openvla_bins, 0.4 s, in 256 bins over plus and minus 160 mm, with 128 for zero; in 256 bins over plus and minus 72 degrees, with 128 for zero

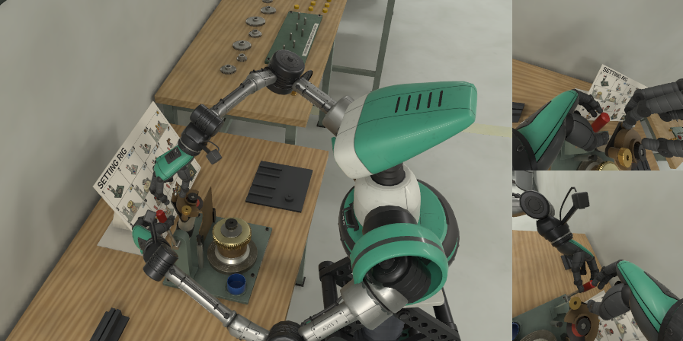R -206 63 1387, 0 74 67, -92 26 -29, 28, tips 15 25 125, 24 68 126, 6 69 126, -10 40 66, -22 39 60. L -243 125 1420, 34 -34 88, 93 -3 -37, 37, tips 15 -21 125, 24 -73 126, 7 -73 125, -10 -40 66, -21 -39 60. Base. Camera 1321, 1 -74 -67

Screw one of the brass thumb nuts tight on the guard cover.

128 128 128 128 128 128 74 128 128 128 128 128 128 128 128 128 128 128 128 128 128 128 128 128 128 128 128 128 41 128 120 127 128 135 127 128 134 127 128 128 128 128 128 128 128 128 128
